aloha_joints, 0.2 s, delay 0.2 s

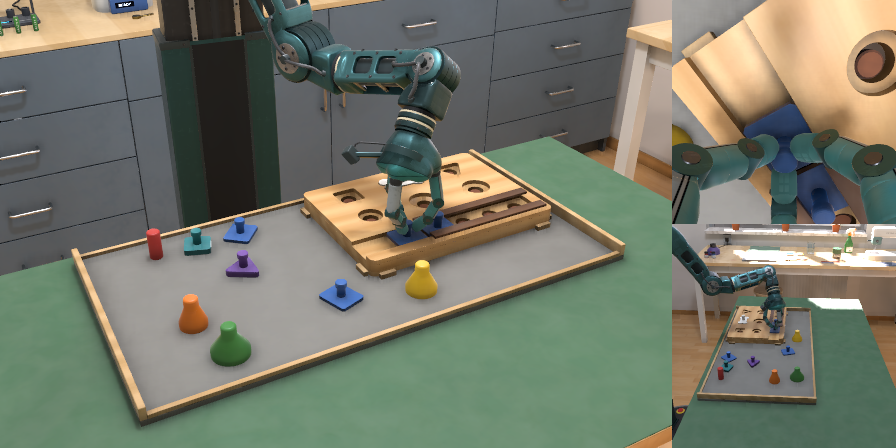R joints -32 25 76 -40 -95 -101, 498 177 64, 0 0 -100, -60 80 0, 12, tips 0 -13 151, 12 7 151, -13 7 151. Torso joints 757. Base. Camera 1495 -284 699, -82 28 -50, 33 94 -2
[-0.560, 0.445, 1.319, -0.703, -1.662, -1.761, 0.08, 0.000, -0.013, 0.151, 0.012, 0.007, 0.151, -0.013, 0.007, 0.151, 0.757, 0.000, 0.000, 0.000]

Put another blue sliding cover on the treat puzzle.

[-0.585, 0.460, 1.296, -0.705, -1.666, -1.743, 0.00, 0.000, 0.002, 0.143, -0.006, -0.002, 0.140, 0.006, -0.003, 0.139, 0.757, 0.000, 0.000, 0.000]
